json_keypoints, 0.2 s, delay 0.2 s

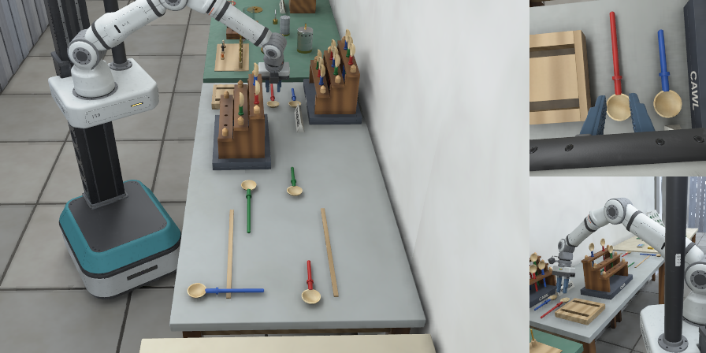R 392 574 922, -32 18 -93, 50 87 0, 30. Base. Camera 2025 -464 1969, -68 42 -60, 52 85 0
{"arm": {"points": [430.1, 552.2, 1033.8, 379.7, 552.3, 922.1, 404.5, 595.3, 922.0]}, "base": [0.0, 0.0, 0.000]}

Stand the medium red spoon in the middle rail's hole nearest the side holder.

{"arm": {"points": [415.3, 561.3, 989.5, 364.9, 561.3, 877.8, 389.7, 604.3, 877.6]}}
